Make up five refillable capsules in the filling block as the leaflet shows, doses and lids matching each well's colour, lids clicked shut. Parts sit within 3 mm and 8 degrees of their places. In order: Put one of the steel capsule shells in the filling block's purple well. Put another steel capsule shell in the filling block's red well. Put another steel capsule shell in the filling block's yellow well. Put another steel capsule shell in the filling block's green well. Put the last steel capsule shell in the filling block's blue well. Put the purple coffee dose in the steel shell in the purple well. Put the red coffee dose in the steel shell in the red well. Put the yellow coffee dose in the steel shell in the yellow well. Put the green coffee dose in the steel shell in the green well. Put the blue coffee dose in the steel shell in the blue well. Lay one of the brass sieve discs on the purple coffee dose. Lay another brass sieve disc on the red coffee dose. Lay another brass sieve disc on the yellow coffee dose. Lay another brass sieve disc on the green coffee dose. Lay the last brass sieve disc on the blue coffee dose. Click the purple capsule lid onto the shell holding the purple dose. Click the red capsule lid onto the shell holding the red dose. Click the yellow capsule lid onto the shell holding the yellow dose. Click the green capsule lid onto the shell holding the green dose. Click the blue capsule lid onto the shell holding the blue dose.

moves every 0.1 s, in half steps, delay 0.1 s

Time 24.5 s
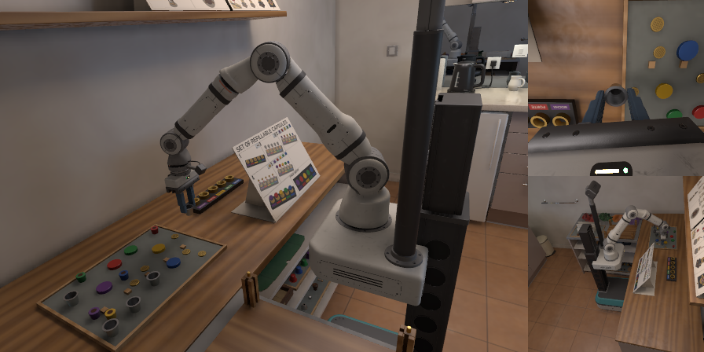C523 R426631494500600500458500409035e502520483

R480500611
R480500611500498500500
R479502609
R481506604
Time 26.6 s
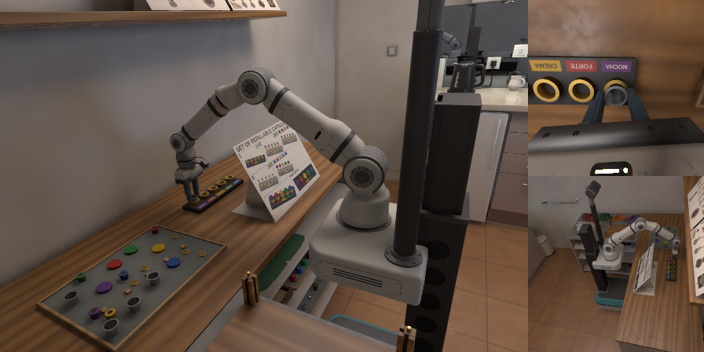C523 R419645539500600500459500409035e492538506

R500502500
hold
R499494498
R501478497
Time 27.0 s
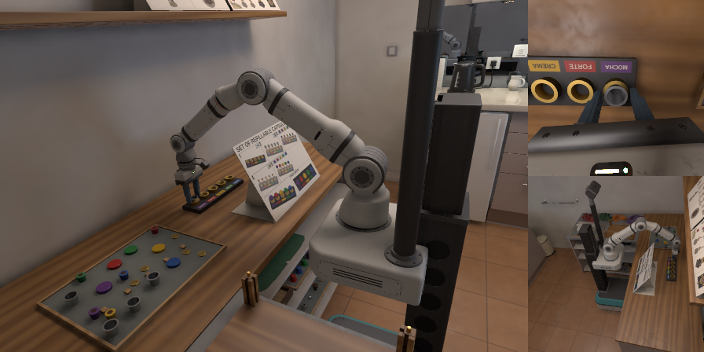C523 R419646539500600500459500409044e492539506

R500462491
R500458464
R497470432500500500508
R493482401
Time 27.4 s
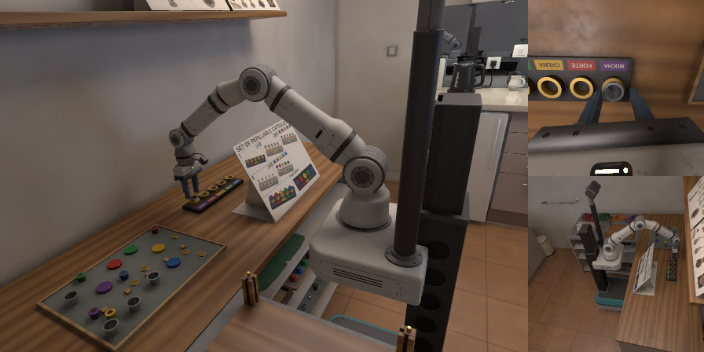C523 R419640536500600500459500409044e493536504

R492492386
R493498380
R495500379
R493498380500500500500
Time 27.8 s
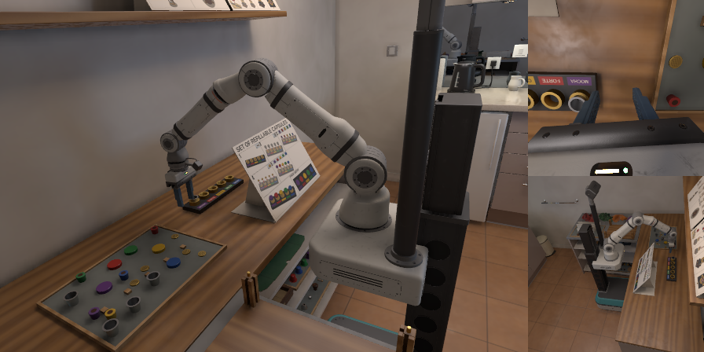C523 R418638515500600500459500409052e494531493

R493498378
R493500378
R493500378
R493500378
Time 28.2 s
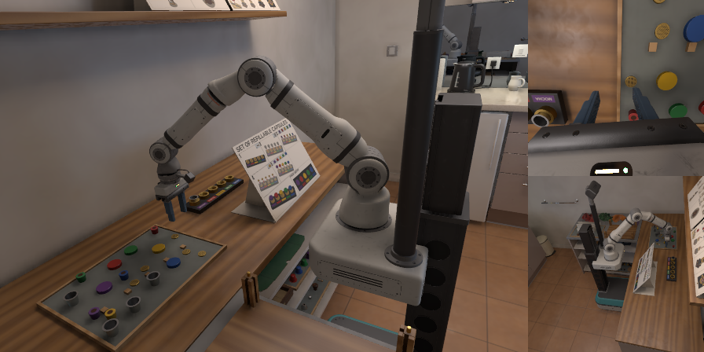C523 R416638490500600500459500409052e494528481

R493500378
R493500380
R493500380
R493498378
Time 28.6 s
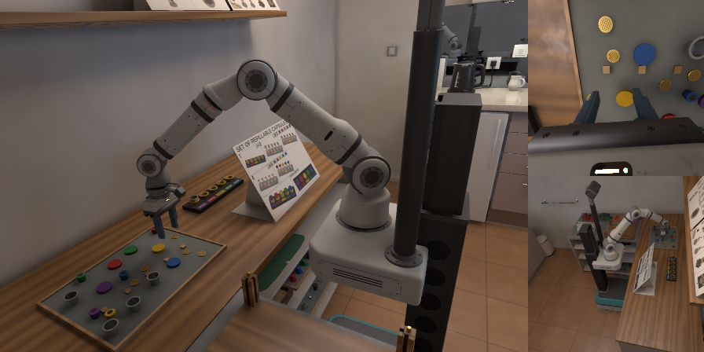C523 R415638466500600500459500409052e493529469

R493500380500502500500
R493506385
R494512395
R495516420
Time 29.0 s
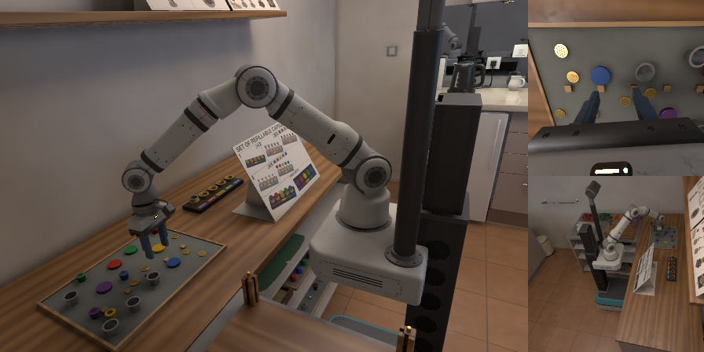C523 R413638442500600501458501409052e492532458

R498520447
R499514476
hold
R500500500
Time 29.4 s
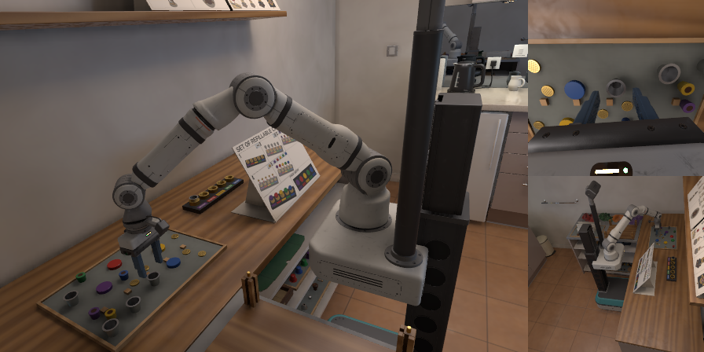C523 R413641430500600500458500409052e490536451

hold
hold
R499514503
R499526503
R501534502
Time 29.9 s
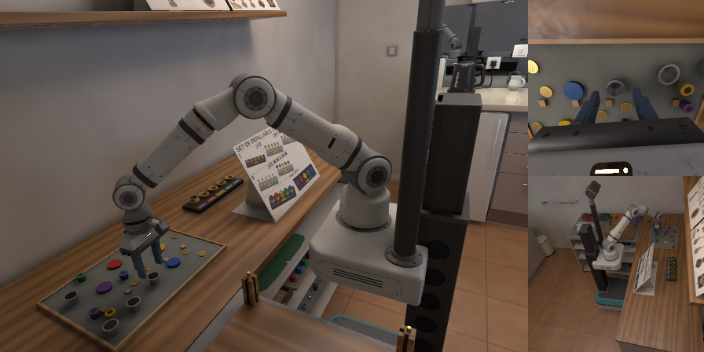C523 R413642430500600500458500409052e490536451

R500528500
R501520502
R500512500
R500506500
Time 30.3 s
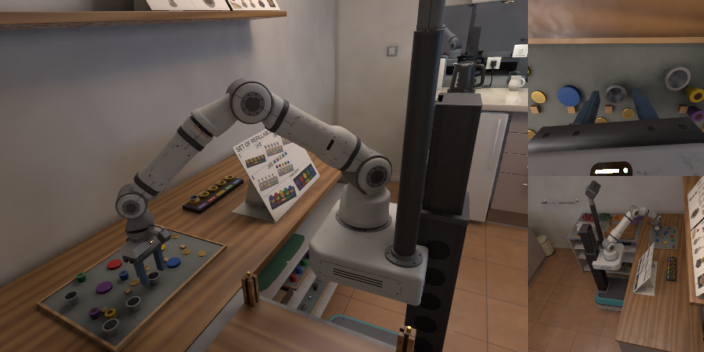C523 R413648430500600500458500409052e488539451

hold
hold
R500498500500500500479
hold
hold
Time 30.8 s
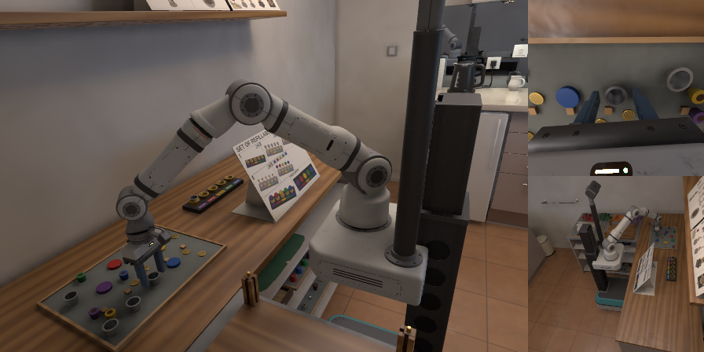C523 R413649430500600500458500409052e487539451

R500500500
hold
hold
R500498500
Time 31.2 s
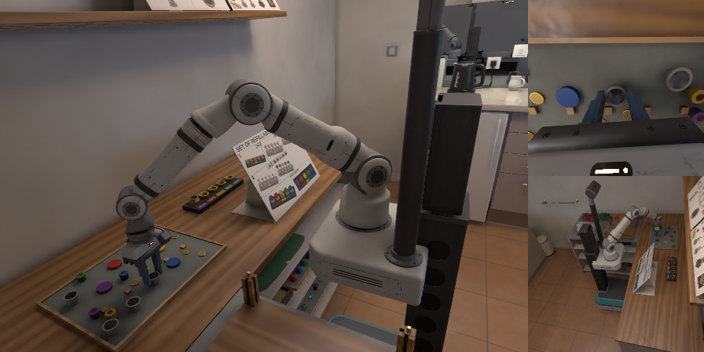C523 R413649430500600500458500409035e487539451

R500480500500500500494
R501458502
R503434514
R505428531
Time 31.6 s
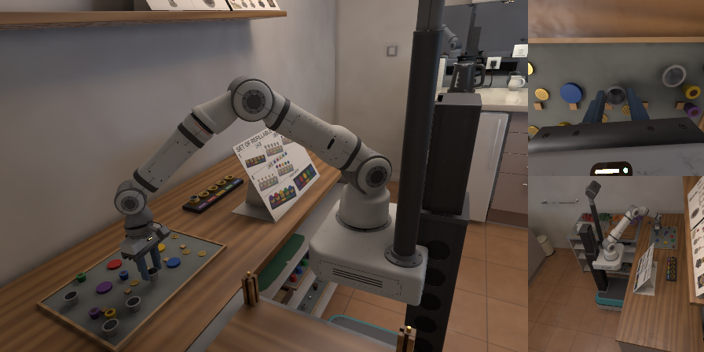C523 R413643431500600500458500409035e489537451

R507438563
R511460593
R514482612
R513494614
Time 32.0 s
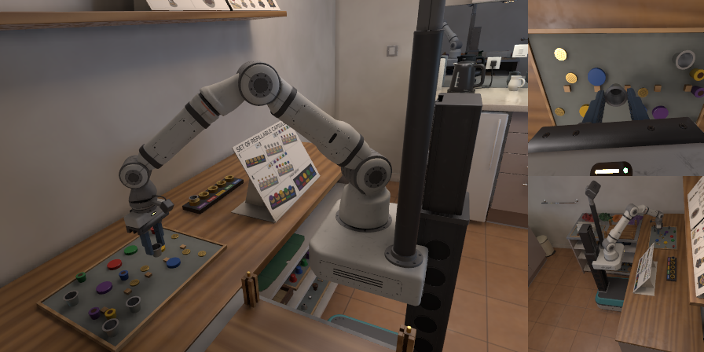C523 R414633445500600500458500409035e494529458

R513500614500498500500
R514500616
R514498616
R513500614
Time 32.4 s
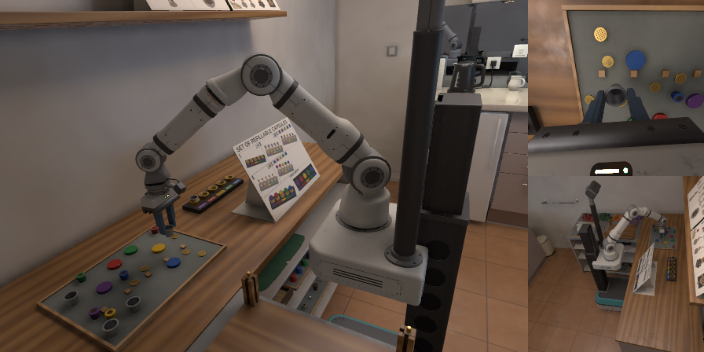C523 R417633468500600499459499409035e496526469

R513500614
R514500616
R515498615
R513498614
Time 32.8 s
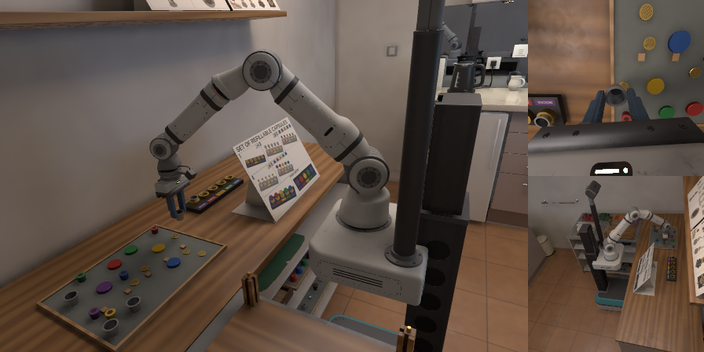C523 R419633491500600499459499409035e497524480

R513500614
R514500616
R514500616
R513500614
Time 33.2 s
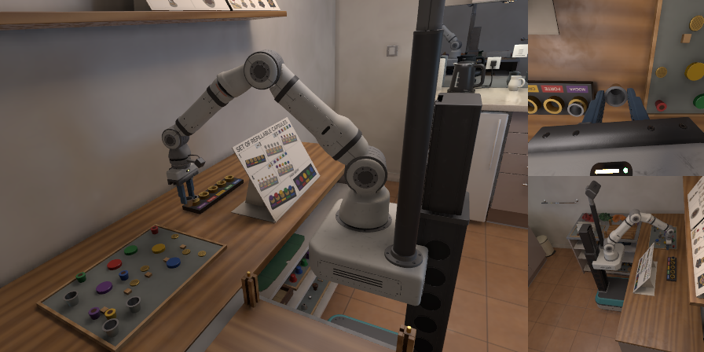C523 R422633514500600500459499409035e498525491

R513502614
R513502614
R513504610500498500500
R512508599
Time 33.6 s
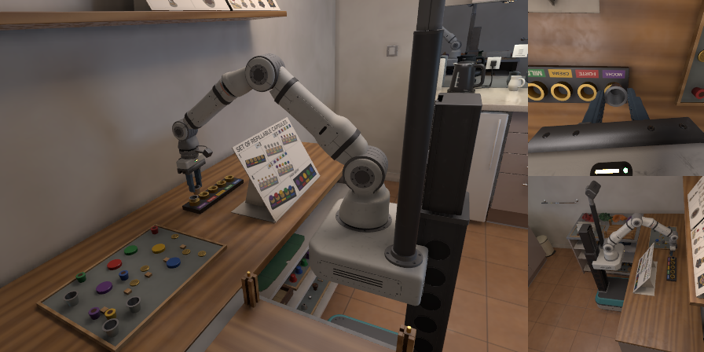C523 R425633537500600500459500409035e499529502

R508514574
R505518549
R503514523
hold
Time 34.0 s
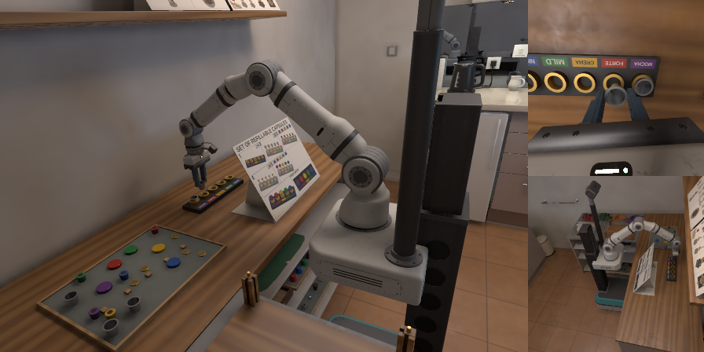C523 R426636551500600499460499408035e498534510

hold
hold
hold
R502514499
R502528499
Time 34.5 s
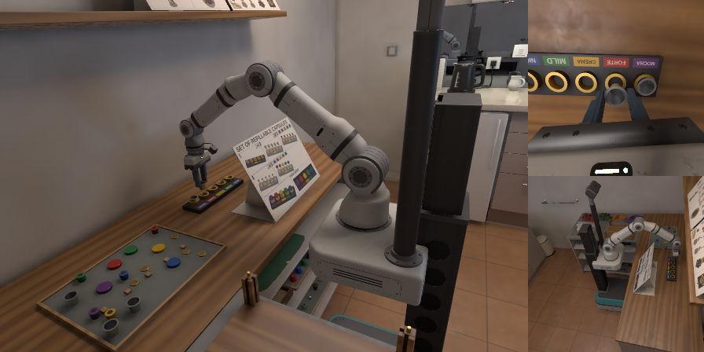C523 R426636551500600500460500408035e498534511

R503536501
R503532501
R502524499
R502518499
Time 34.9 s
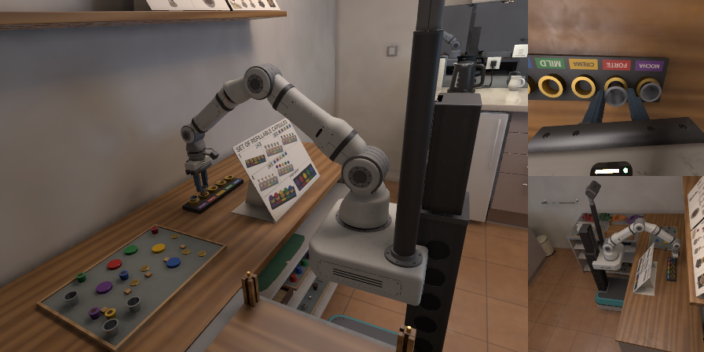C523 R427642551500600500460500408035e496537512

R500514500
R500508500500500500510
R500504500
hold
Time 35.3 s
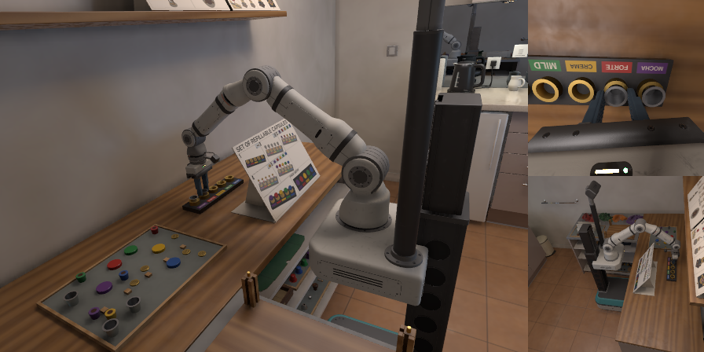C523 R427645551500600500460500408035e496538512

hold
R500496500
R499478498
R500462491
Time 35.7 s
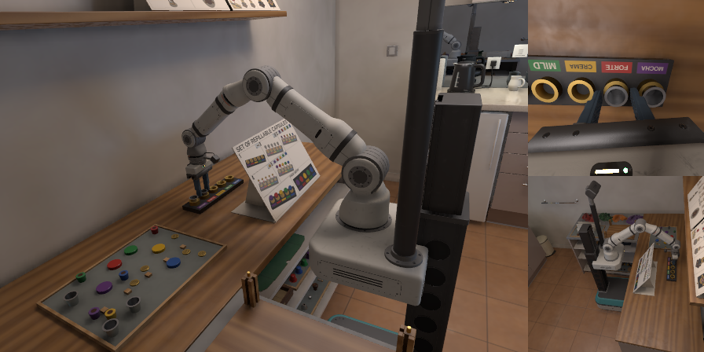C523 R427645551500600500460500408045e496538512

R495458464
R492468430500500500507
R486482402
R485492386
